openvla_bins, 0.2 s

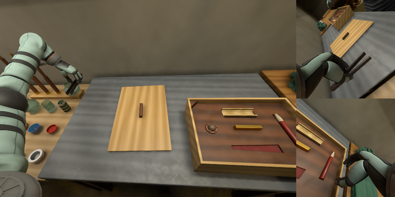R 509 87 341, 9 68 73, 35 -71 61, 45, tips 13 10 105, 18 68 105, 3 69 106. L -372 -81 623, -8 68 73, -100 -6 -5, 13, tips 13 -27 105, 17 -52 106, 3 -52 105. Base. Head 21 35. Camera 521, -8 -67 -74

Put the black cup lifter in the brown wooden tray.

129 130 126 128 128 128 144 128 128 128 128 128 128 128 128 128 129 128 125 128 128 128 1 128 128 128 128 128 128 128 128 128 115 93 140 128 128
